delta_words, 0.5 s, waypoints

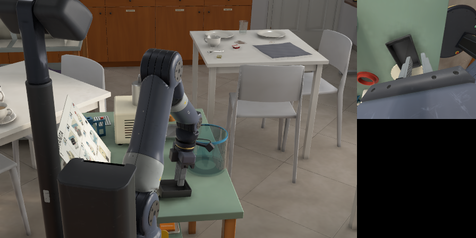R 14 871 1363, -13 99 -5, 29 -1 -96, 26. Base. Camera 951, 1 43 90, 100 -1 0

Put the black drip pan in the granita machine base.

R left 5 down 51 near 1 ccw 1
